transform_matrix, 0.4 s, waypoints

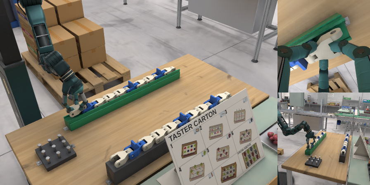R 7 -502 99, -2 0 -100, -48 88 1, 27, tips 0 -22 152, 18 11 152, -19 11 152. Base. Camera -378 -1499 921, 48 64 -59, 78 -62 -4
matrix: -0.876 -0.482 -0.020 0.007 -0.482 0.876 0.004 -0.502 0.016 0.013 -1.000 0.099; gripper: 0.027; thumb: 0.000 -0.022 0.152; index: 0.018 0.011 0.152; middle: -0.019 0.011 0.152
base: 0.000 0.000 0.000

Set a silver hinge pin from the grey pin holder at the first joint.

matrix: -0.876 -0.482 -0.021 0.007 -0.483 0.876 0.003 -0.502 0.017 0.013 -1.000 0.077; gripper: 0.012; thumb: 0.000 -0.009 0.147; index: 0.003 0.001 0.144; middle: -0.002 0.001 0.143
